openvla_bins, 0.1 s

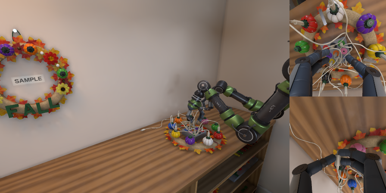R 499 104 1249, -17 91 38, 25 41 -88, 5, tips 0 -12 129, 12 10 130, -12 11 130. L 345 160 1030, 16 93 34, -97 20 -9, 39, tips 0 29 146, 12 -28 147, -12 -28 147. Base. Camera 630, -3 -95 -31

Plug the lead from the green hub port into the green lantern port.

130 127 125 133 129 142 0 128 128 128 128 128 128 128 128 128 136 115 134 141 130 129 62 128 133 130 128 124 129 128 123 129 128 128 128
